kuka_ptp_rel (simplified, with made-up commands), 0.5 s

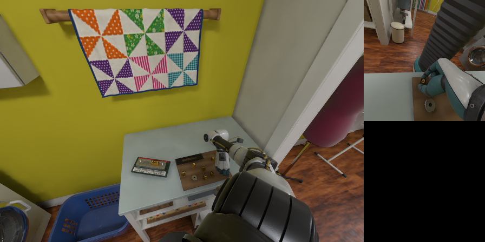R joints -4 53 62 69 -108 -135, 133 -579 32, -26 -14 -96, -46 89 0, 7, tips 15 31 125, 16 61 126, 7 44 74, -10 40 66, -21 39 60. Torso joints 456. Base. Head -50 39. Camera 45 -72 770, 51 -59 -63, -76 -65 0

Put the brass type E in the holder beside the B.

PTP_REL {A1 -2.59, A2 2.42, A3 3.61, A4 3.83, A5 0.07, A6 2.34}
GRIP(0.0)
SET_thumb({thumb_x 1.0, thumb_y 10.5, thumb_z -2.3})
SET_index({index_x 1.8, index_y -8.2, index_z -2.9})
SET_middle({middle_x 0.1, middle_y 0.1, middle_z -5.6})
SET_ring({ring_x 0.1, ring_y -0.1, ring_z -5.5})
SET_little({little_x 0.4, little_y 0.0, little_z -4.4})
